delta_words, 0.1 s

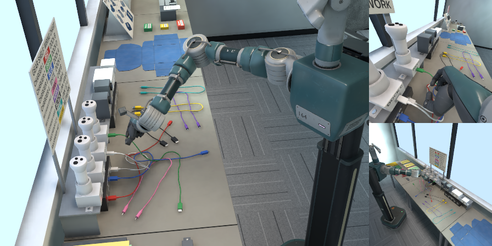R -274 1011 1362, -50 86 -4, -8 0 100, 7, tips 18 31 106, 18 63 108, 7 43 74, -10 40 66, -21 39 59. Base. Camera 1168, -3 57 82, 100 5 0

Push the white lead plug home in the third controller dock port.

R left 1 down 3 near 33 tipaway 0 close 1t500500500i500500500m500500499r500500500l500500500 B500500500
